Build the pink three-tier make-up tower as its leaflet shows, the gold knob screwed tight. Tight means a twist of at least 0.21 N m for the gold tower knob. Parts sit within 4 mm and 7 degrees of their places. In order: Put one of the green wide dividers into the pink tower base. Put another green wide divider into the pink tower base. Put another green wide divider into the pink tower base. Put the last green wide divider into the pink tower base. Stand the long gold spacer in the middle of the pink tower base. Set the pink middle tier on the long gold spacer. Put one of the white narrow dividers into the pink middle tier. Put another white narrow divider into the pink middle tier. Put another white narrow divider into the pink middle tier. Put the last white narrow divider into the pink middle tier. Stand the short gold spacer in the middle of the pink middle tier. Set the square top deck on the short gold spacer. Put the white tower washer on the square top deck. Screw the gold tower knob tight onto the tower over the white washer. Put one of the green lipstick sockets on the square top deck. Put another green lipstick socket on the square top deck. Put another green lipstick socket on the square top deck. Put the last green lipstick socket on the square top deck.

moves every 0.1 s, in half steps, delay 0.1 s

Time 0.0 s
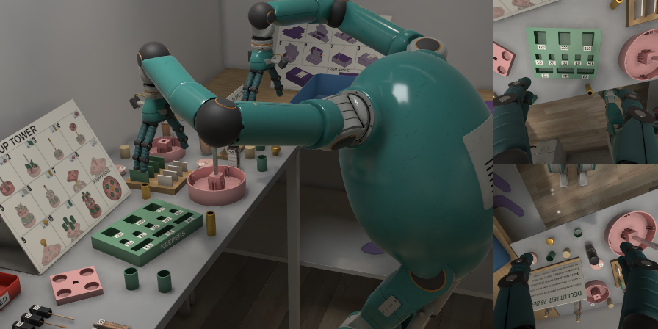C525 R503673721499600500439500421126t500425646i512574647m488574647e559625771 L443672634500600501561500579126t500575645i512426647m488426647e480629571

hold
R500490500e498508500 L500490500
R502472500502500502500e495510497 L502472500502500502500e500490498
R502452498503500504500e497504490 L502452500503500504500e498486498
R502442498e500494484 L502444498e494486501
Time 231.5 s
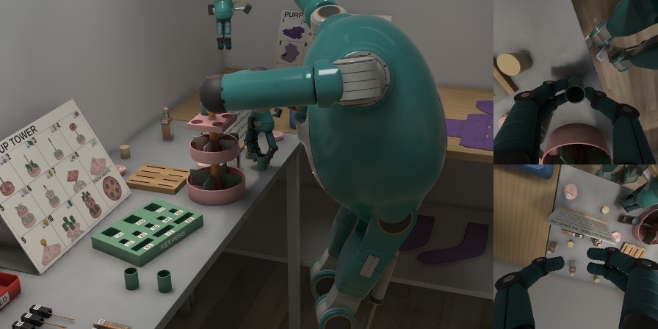C525 R476650776500600500497500400030t500476630i512523631m488523631e530607826 L501715721500600500567500426021t500520645i512482647m488483647e476643652

L499404492
L494388489m500508497
L489378483498500500500t500489496i500509497
L481376479496500503500t500487496i500510497m500509497
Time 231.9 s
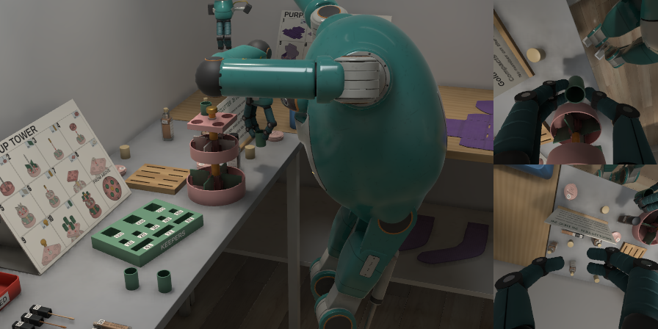C525 R476650776500600500497500400030t500476630i512523631m488523631e530607826 L500693719500600500567500426021t500520645i512482647m488483647e475632650

L470378476
L459384470494502501500
L448390463494502501500t500487495i500511496
L439398459494502503500
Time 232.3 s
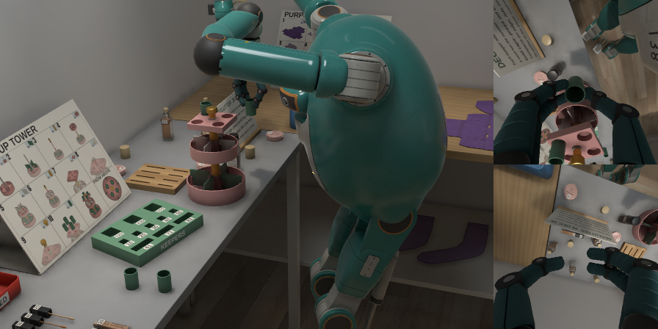C525 R476650776500600500497500400030t500476630i512523631m488523631e530607826 L493668713499600497567499425021t500520645i512482647m488483647e475617644

L432406452494502503500e517428453
L431418444e518436443
L434432437504502499500e514468431
L431462433511504494500e505506424
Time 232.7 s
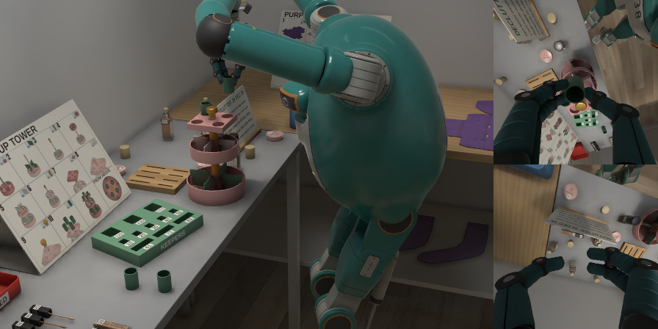C525 R476650776500600500497500400030t500476630i512523631m488523631e530607826 L479648702497600495566498425020t500520645i512482647m488483647e478603633

L419492429513506490500e503526425
L419530431507506491500
L437552441498504500500
L461562457495502505500
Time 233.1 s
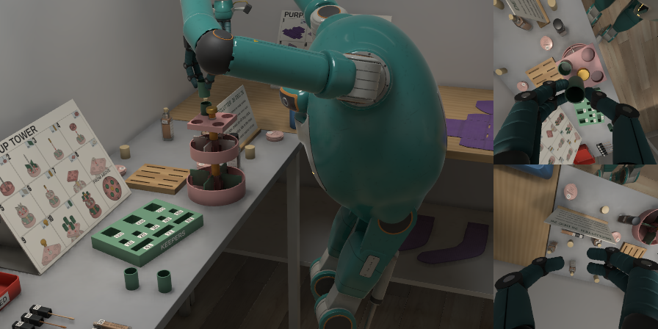C525 R476650776500600500497500400030t500476630i512523631m488523631e530607826 L463649688503600502563500422020t500520645i512482647m488483647e479608617

L484556476
L496540488499500504500
L499522496
L500508498
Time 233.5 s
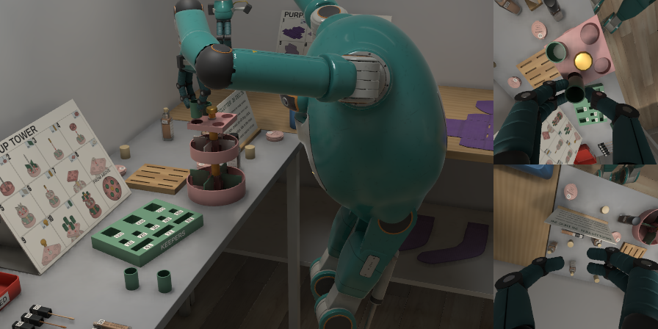C525 R476650776500600500497500400030t500476630i512523631m488523631e530607826 L459659683500600500562500422020t500520645i512482647m488483647e479614612

hold
L500500500
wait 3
L500502502
L500508502502500500500
L500512502504500499500
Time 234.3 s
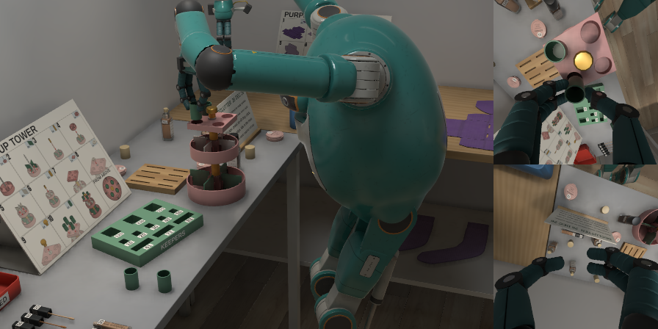C525 R476650776500600500497500400030t500476630i512523631m488523631e530607826 L459660683500600500562500422020t500520645i512482647m488483647e479615612

L500510502
L502510502
L502512502
L500512500
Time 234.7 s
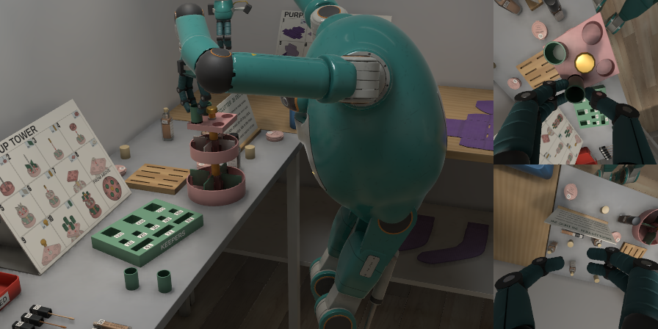C525 R476650776500600500497500400030t500476630i512523631m488523631e530607826 L460662683500600502562501422020t500520645i512482647m488483647e478616611

L498512500502500500500
L500512500
L500510500m500510496
L500506500
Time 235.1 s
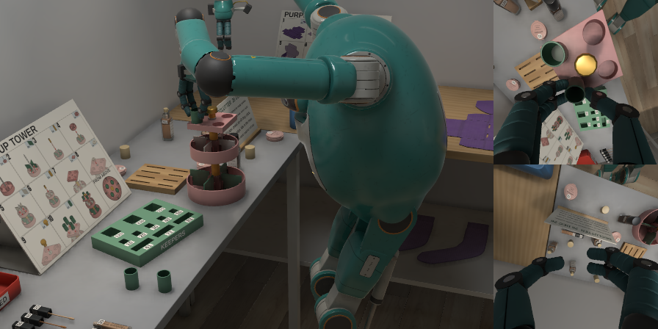C525 R476650776500600500497500400030t500476630i512523631m488523631e530607826 L460665684500600503562502422020t500520645i512482647m488483647e478618611

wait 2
Lt500492497i500506498m500506498
Lt500499500i500501500m500501500
Lt500501500i500499500m500499500
Lt500502500i500498500m500498500
Lt500503500i500496500m500496500
Lt500506500i500493500m500492500
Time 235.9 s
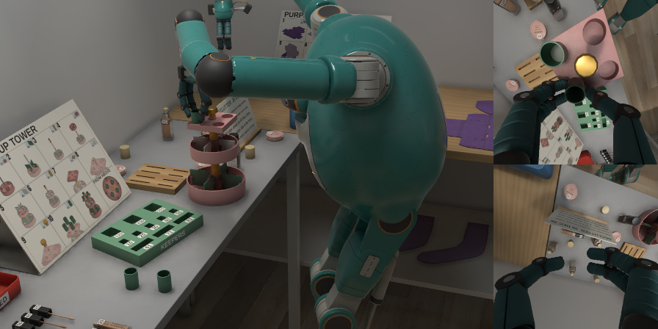C525 R476650776500600500497500400030t500476630i512523631m488523631e530607826 L460665684500600503562502422025t500522645i512480647m488481647e478618610

Lt500509500i500491500m500490500
Lt500506500
hold
hold
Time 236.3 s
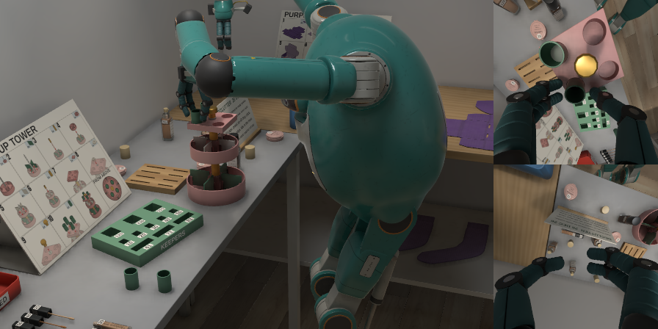C525 R476650776500600500497500400030t500476630i512523631m488523631e530607826 L460665684500600503562502422041t500530646i512472647m488472647e478618610

L500492500
L500472500
L495454495500498502500
L487452482500490502500
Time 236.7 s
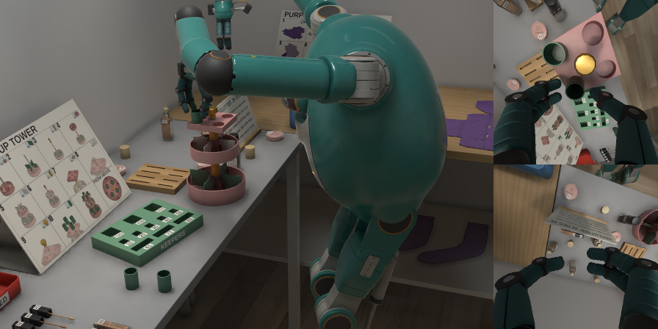C525 R476650776500600500497500400030t500476630i512523631m488523631e530607826 L460662683500600503562502422042t500530646i512471647m488471647e478617611

L478468461502478502500
L468496434505462503500
L461524413507448505500e533508422
L461546403507442505500
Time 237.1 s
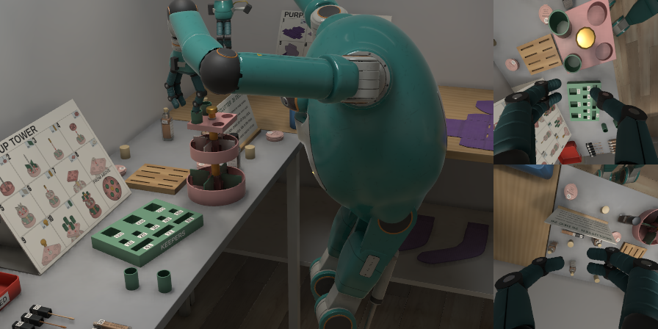C525 R476650776500600500497500400030t500476630i512523631m488523631e530607826 L454657673497600505577505437042t500530646i512471647m488471647e481614604

L463556400505438503500
L467564402502438498500
L471566401499438496500
L475568401497438496500
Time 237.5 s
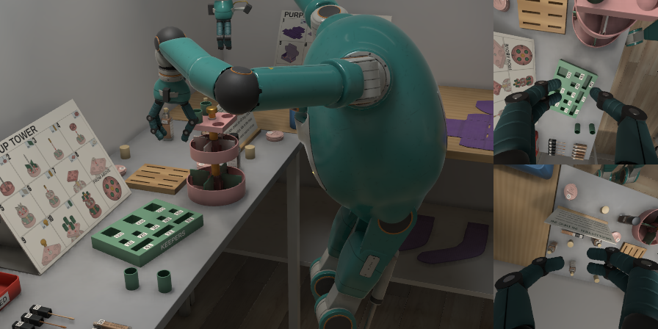C525 R476650776500600500497500400030t500476630i512523631m488523631e530607826 L447668655494600506596508472042t500530646i512471647m488471647e489619588

L479568402495438497500
L485564399495436497500
L490560396493436497500
L494556392494438499500e537508462
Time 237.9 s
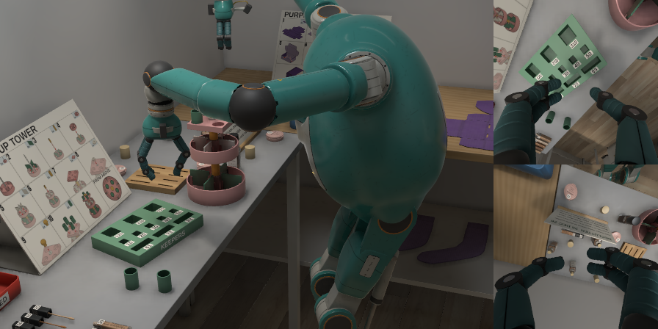C525 R476650776500600500497500400030t500476630i512523631m488523631e530607826 L442684630496600500597504524042t500530646i512471647m488471647e497625578

L496552391494438501500e539504464
L499548389496438503500
L501544389499438504500
L505544384500436502500
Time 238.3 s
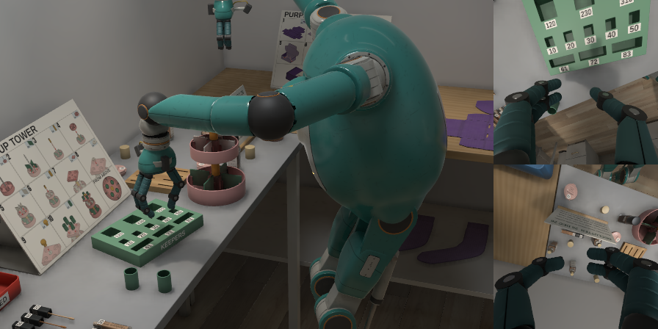C525 R476650776500600500497500400030t500476630i512523631m488523631e530607826 L441695607496600496576506565042t500530646i512471647m488471647e505626571

L507540388502438500500
L510536391506442497500
L512532405508452497500
L512524429506470499500
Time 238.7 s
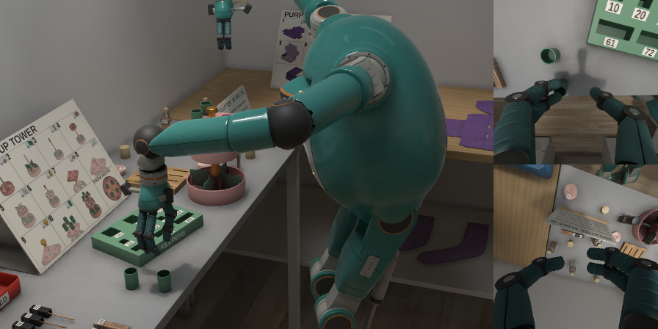C525 R476650776500600500497500400030t500476630i512523631m488523631e530607826 L443703583499600498540502592042t500530646i512471647m488471647e513629565

L510514458502488500500
L505506481500496500500
L501502494
L500500498500500500500
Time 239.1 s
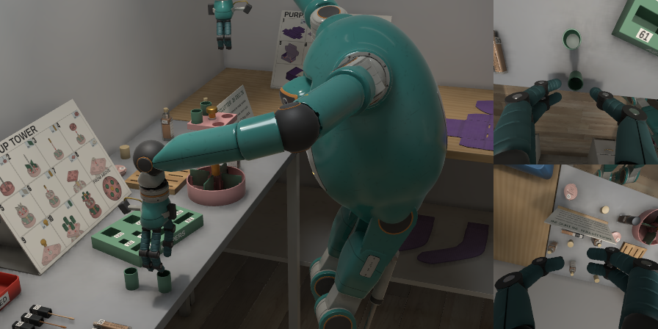C525 R476650776500600500497500400030t500476630i512523631m488523631e530607826 L445706575500600500531500595042t500530646i512471647m488471647e516630563

hold
hold
L502516502
L504530501
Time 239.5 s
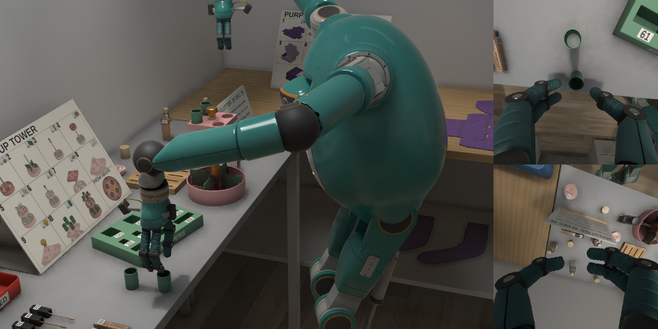C525 R476650776500600500497500400030t500476630i512523631m488523631e530607826 L444706575500600500531500595042t500530646i512471647m488471647e516630563

L504538501
L502536502
L500532502
L500524500
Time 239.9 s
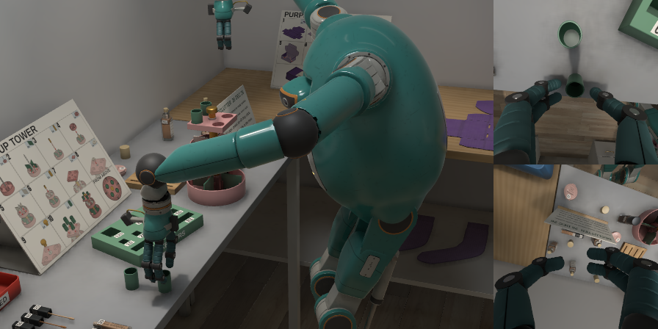C525 R476650776500600500497500400030t500476630i512523631m488523631e529607826 L445714575500600500531500595042t500530646i512471647m488471647e516633563

L500514498
L500506500
hold
hold
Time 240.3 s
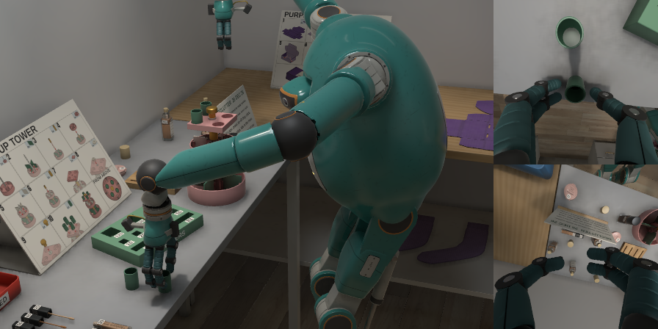C525 R476650776500600500497500400030t500476630i512523631m488523631e530607826 L445716575500600500531500595042t500530646i512471647m488471647e515634564

Lt500496500i500505500m500504500
Lt500495500i500506500m500505500
Lt500495500m500505500
Lt500495500i500506500m500505500
Lt500495500i500506500m500505500
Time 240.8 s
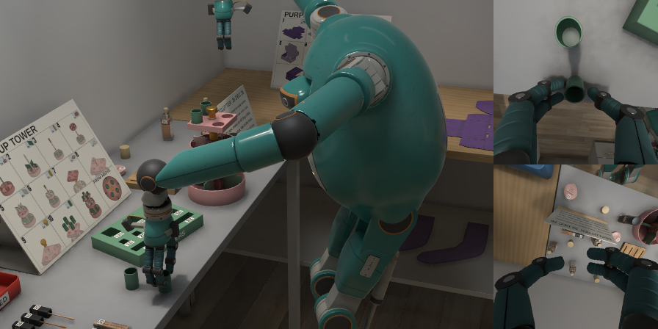C525 R476650776500600500497500400030t500476630i512523631m488523631e530607826 L445716575500600500531500595034t500526646i512475647m488475647e515634563

Lt500495500i500506500m500505500
Lt500495500i500506500m500505500
Lt500499500i500501500m500505500
Li500501499m500505500
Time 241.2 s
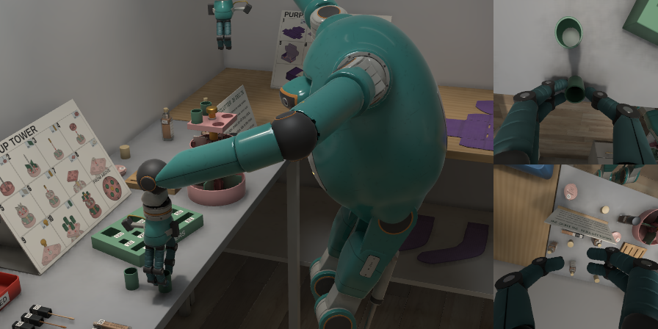C525 R476650776500600500497500400030t500476630i512523631m488523631e530607826 L445716575500600500531500595024t500521646i512480647m488480647e515634563

L500500500500500498500t500496498i500505498m500502499
Lt500490496i500508497m500504498
Lt500488496i500509498m500505498
L500496500m500506498
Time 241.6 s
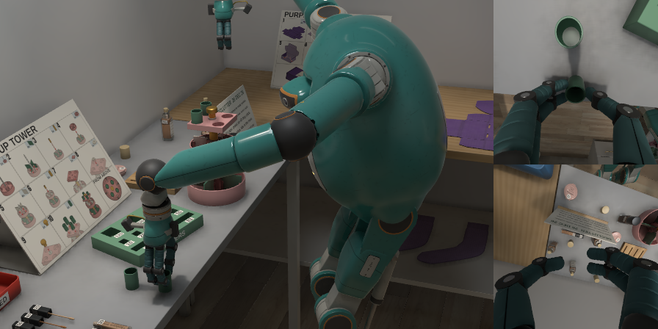C525 R476650776500600500497500400030t500476630i512523631m488523631e530607826 L445716575501600500531500595022t500521645i512481647m488482647e515634564

L501474504
L501446510t500491497i500509497e508468497
L504420528500498500500
L511404545502496498500
